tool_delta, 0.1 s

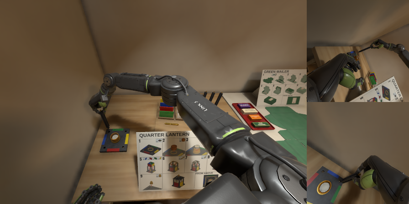R -290 472 443, 0 100 0, -100 0 -4, 2, tips 15 34 124, 16 57 126, 7 45 63, -10 43 56, -22 42 51. L -201 529 95, 62 -8 78, 74 -26 -61, 26, tips 15 -27 124, 21 -67 125, 4 -67 126, -12 -68 122, -27 -70 109. Base. Camera 680, 0 66 75, 100 0 0

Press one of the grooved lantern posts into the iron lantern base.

R500502521499500499498t505534484i507467482m500500500r500500500l500500500 L500501500500500500499t500500500i500500500m500500500r500501500l500500500 B500500500
